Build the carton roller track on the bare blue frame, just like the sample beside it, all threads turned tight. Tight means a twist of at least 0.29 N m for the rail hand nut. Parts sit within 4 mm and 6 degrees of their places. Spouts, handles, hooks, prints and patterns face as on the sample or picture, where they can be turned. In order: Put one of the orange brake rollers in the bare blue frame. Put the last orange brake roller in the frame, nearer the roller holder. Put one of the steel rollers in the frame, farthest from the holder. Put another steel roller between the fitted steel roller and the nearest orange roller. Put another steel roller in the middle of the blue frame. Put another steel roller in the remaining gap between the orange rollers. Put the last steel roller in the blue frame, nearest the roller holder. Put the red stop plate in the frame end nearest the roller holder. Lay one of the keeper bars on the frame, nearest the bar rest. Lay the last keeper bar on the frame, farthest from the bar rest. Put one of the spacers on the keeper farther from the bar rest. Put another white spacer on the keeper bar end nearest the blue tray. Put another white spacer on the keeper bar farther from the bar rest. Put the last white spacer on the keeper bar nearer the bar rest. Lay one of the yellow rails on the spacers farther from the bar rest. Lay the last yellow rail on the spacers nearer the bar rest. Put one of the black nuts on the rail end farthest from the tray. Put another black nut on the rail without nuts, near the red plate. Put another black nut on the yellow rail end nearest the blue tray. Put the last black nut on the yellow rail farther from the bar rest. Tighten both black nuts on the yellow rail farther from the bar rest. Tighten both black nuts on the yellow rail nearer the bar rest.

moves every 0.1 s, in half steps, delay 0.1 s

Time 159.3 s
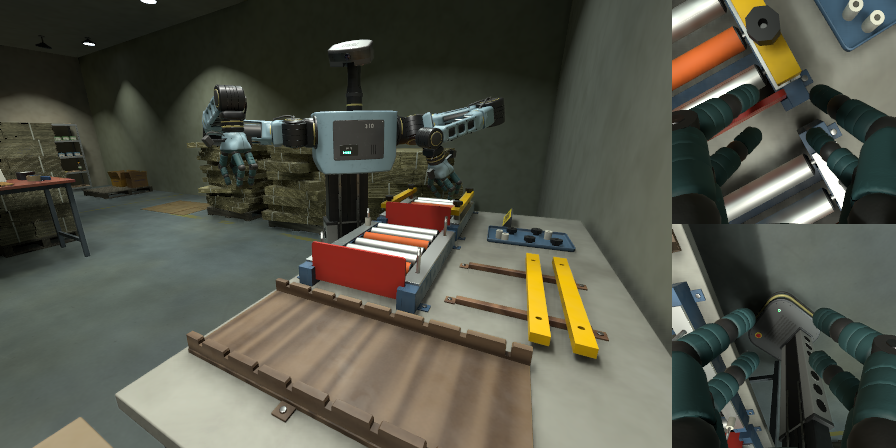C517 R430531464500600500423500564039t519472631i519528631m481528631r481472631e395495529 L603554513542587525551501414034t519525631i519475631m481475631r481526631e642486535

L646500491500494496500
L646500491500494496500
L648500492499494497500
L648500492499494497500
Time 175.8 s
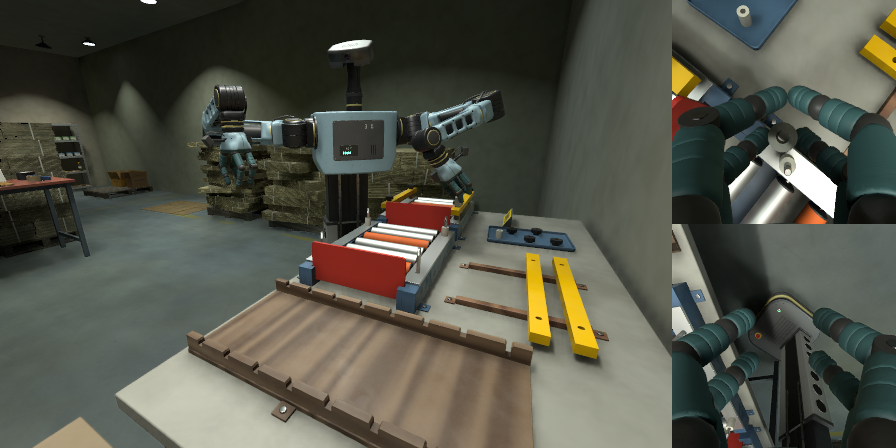C517 R430531464500600500423500564039t519472631i519528631m481528631r481472631e395495529 L598551484561579504506500400000t519510628i519494627m481483631r481515631e628481515

L392500469499550502500
L392500469499550502500
L392502469499550502500
L392502469501550503500
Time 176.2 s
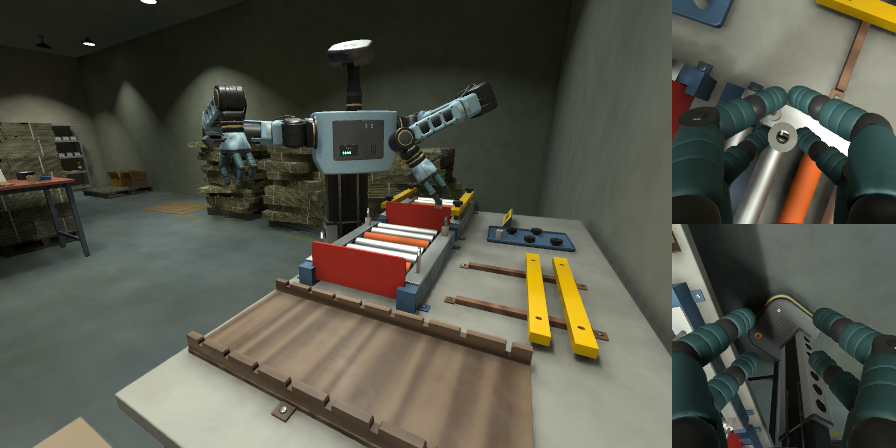C517 R430531464500600500423500564039t519472631i519528631m481528631r481472631e395495529 L580551478560579487478500402000t519510628i519494627m481483631r481515631e615478505

L391502471501550503500
L391500471501552503500
L392500469499552502500
L392500469499552502500
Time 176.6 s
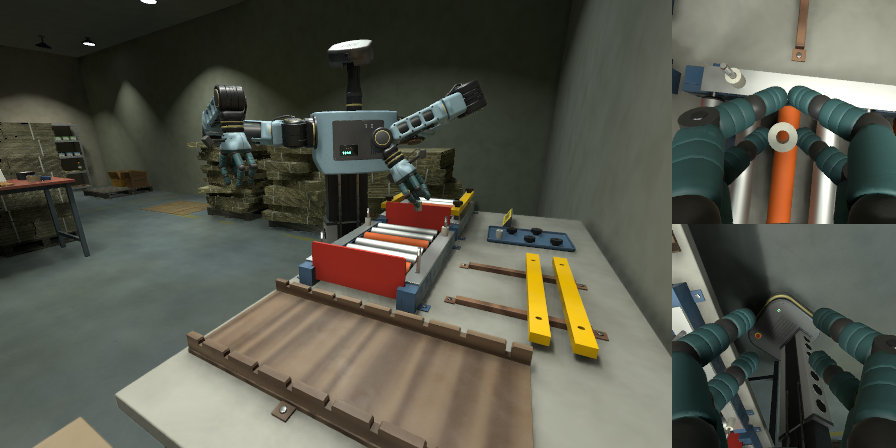C517 R430531464500600500423500564039t519472631i519528631m481528631r481472631e395495529 L562551472553580471451501413000t519510628i519494627m481483631r481515631e603478498

L392500469499550502500
L392500469499550502500
L392500469499552502500
L393500467499552502500
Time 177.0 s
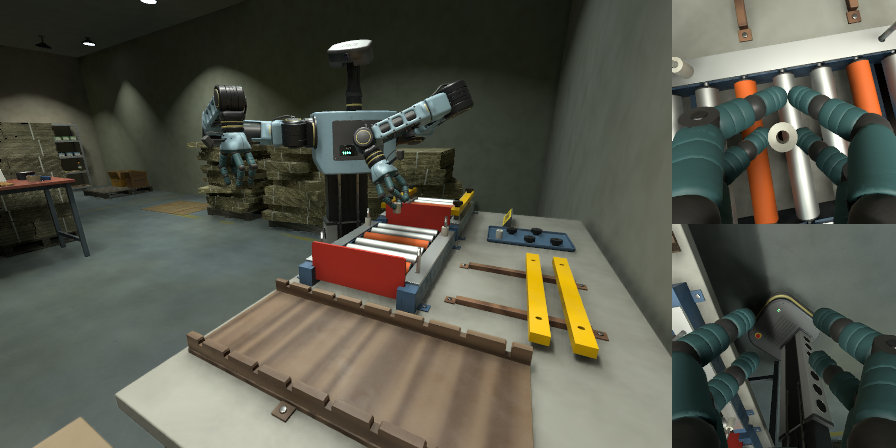C517 R430531464500600500423500564039t519472631i519528631m481528631r481472631e395495529 L546551466545580459432501427000t519510628i519494627m481483631r481515631e594478495

L393500467499552502500
L393500467499552502500
L392500469499552502500
L392502469499552502500
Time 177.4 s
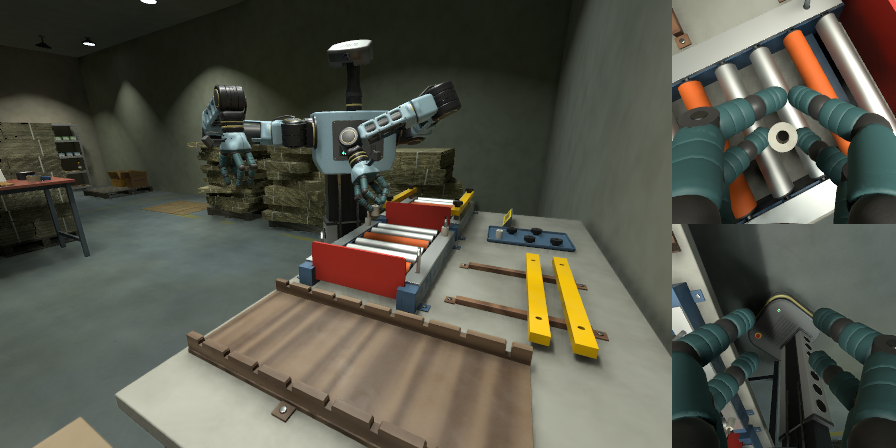C517 R430531464500600500423500564039t519472631i519528631m481528631r481472631e395495529 L526551459529580447412501453000t519510628i519494627m481483631r481515631e581480493

L393502467499552502500
L393504467499552502500
L395506468499552502500
L395510468499550502500
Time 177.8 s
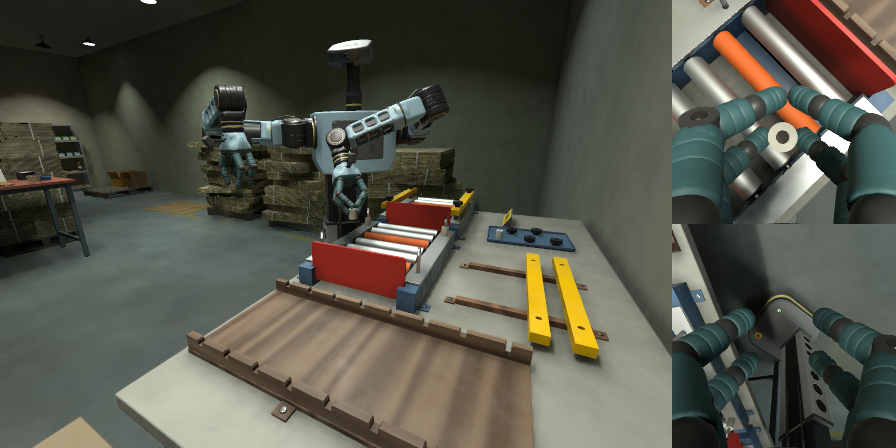C517 R430531464500600500423500564039t519472631i519528631m481528631r481472631e395495529 L508552453513580441402501480000t519510628i519494627m481483631r481515631e573482493

L398514468499550502500
L407518471499546502500
L426524478499536502500
L452524487501524503500
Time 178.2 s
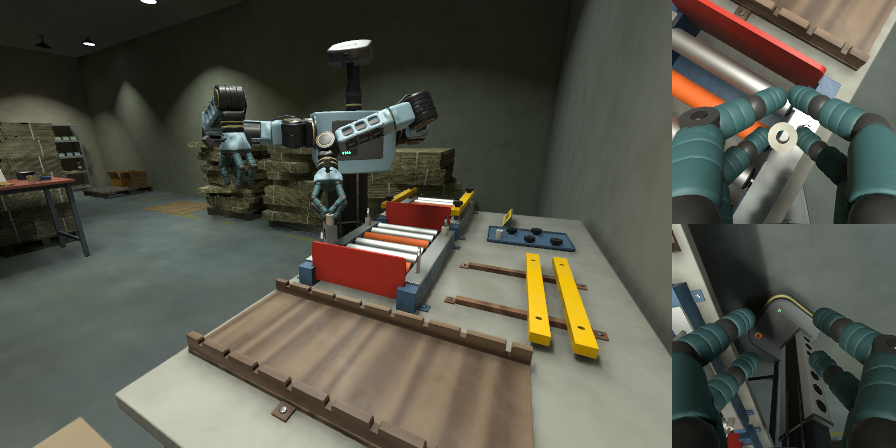C517 R430531464500600500423500564039t519472631i519528631m481528631r481472631e395495529 L492555447498580440400502505000t519510628i519494627m481483631r481515631e565487493

hold
L491506499
L499500502499504502500
hold
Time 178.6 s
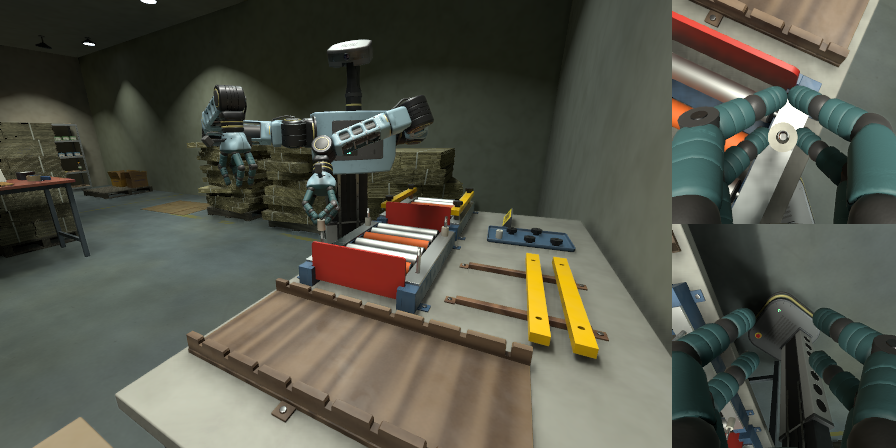C517 R430531464500600500423500564039t519472631i519528631m481528631r481472631e395495529 L489557446494580441401501510000t519510628i519494627m481483631r481515631e564488493

hold
L501500503
L502504504
L501508506502500501500
L503510507
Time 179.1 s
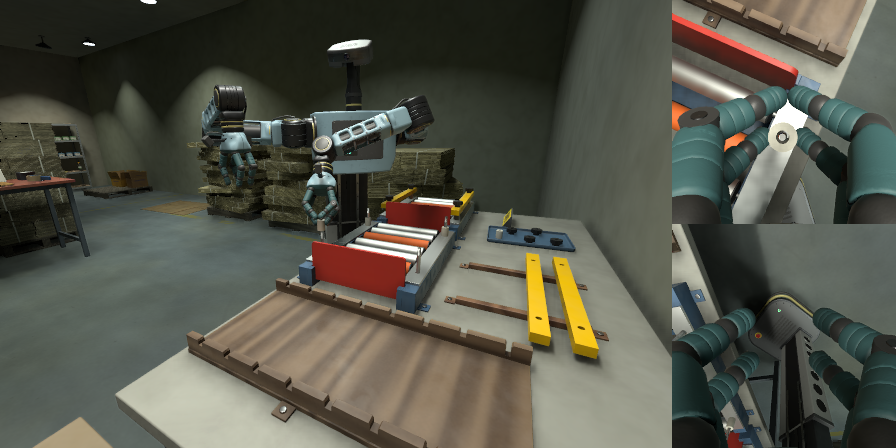C517 R430531464500600500423500564039t519472631i519528631m481528631r481472631e395495529 L488557446494580440401500511000t519510628i519494627m481483631r481515631e564489493

L502512504
L502514504
L501514503
L502514504
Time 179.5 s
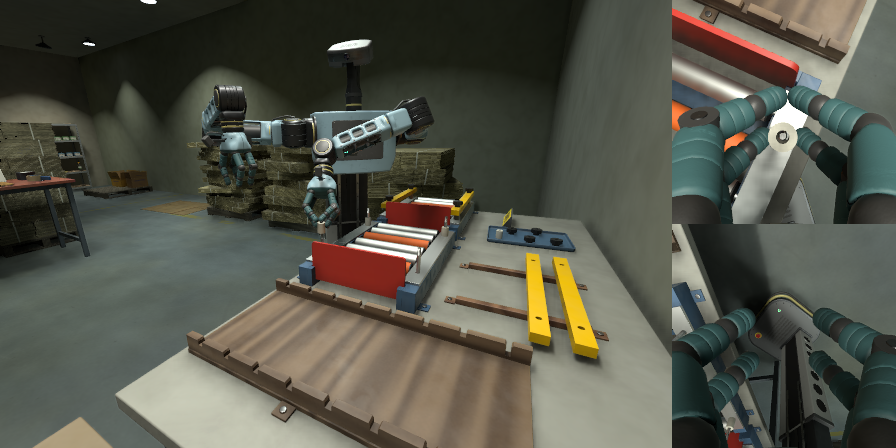C517 R430531464500600500423500564039t519472631i519528631m481528631r481472631e395495529 L488560447493581441401500511000t519510628i519494627m481483631r481515631e564490493

L502510504
hold
hold
hold
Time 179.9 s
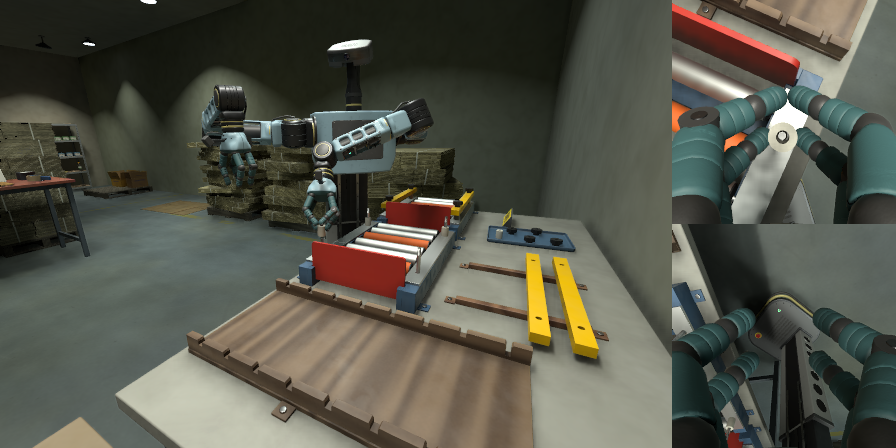C517 R430531464500600500423500564039t519472631i519528631m481528631r481472631e395495529 L488561447493580441401500511000t519510628i519494627m481483631r481515631e563491493

L502518501
L502536501e497534498
L501556503e498560496
L502564504e497570498
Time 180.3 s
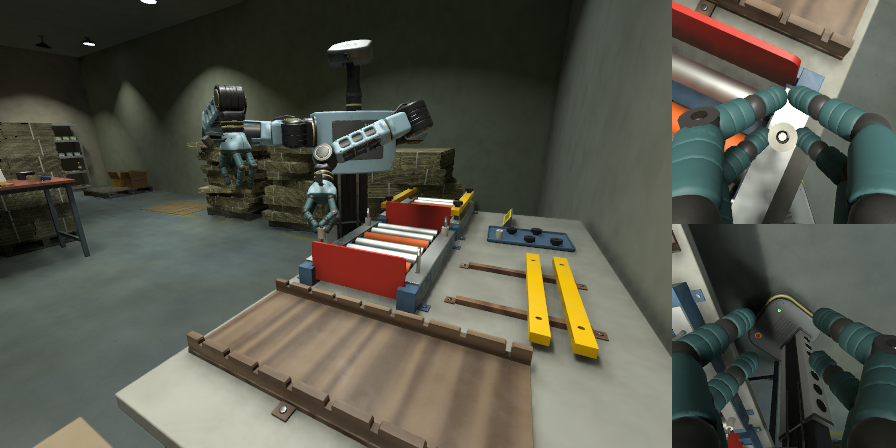C517 R430531464500600500423500564039t519472631i519528631m481528631r481472631e395495529 L488565447493580441401500511000t519510628i519494627m481483631r481515631e563495492

L502558504e496564500
L502544504e499548502
L502526504t500505501i500494502m500507498r500494498e499530502
Lt500513503i500484504m500496500r500506500
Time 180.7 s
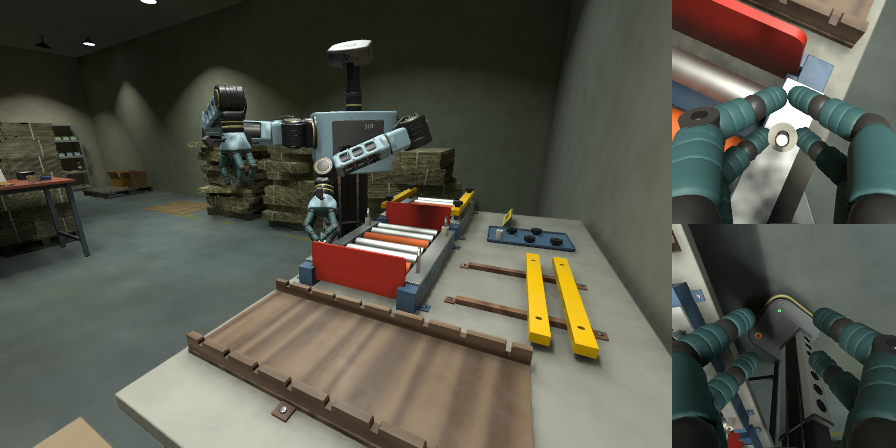C517 R430531464500600500423500564039t519472631i519528631m481528631r481472631e395495529 L488574447493581441401500511000t519510628i519494627m481483631r481515631e563504492

Lt500518502i500477504m500488500r500513500
Lm500487500r500514500
L502500501t500508500i500488501
Lr500505500
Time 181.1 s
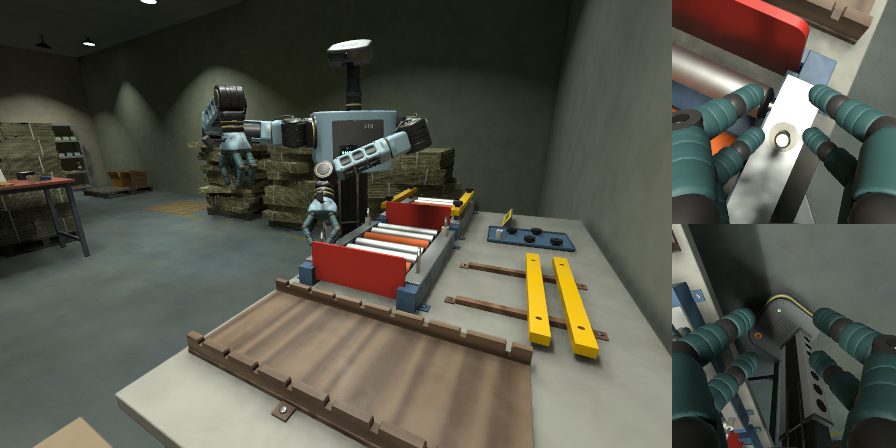C517 R430531464500600500423500564039t519472631i519528631m481528631r481472631e395495529 L489575447493580441401500511038t519528631i519474631m481473631r481527631e563504492

hold
hold
L502480504
L502460504t500496500i500504500m500505500r500495500
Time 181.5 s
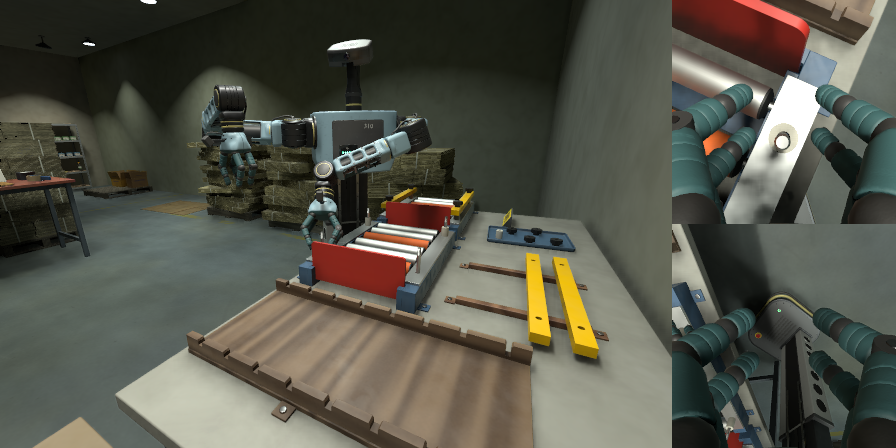C517 R430531464500600500423500564039t519472631i519528631m481528631r481472631e395495529 L489575447493580441401500511043t519529631i519470631m481470631r481530631e563504492

L505426503
L515404502t500499500i500501500m500501500r500499500
L548404502t500497500i500506499m500505499r500495499
L586420501501500498500t500501500i500501500m500500501r500500501
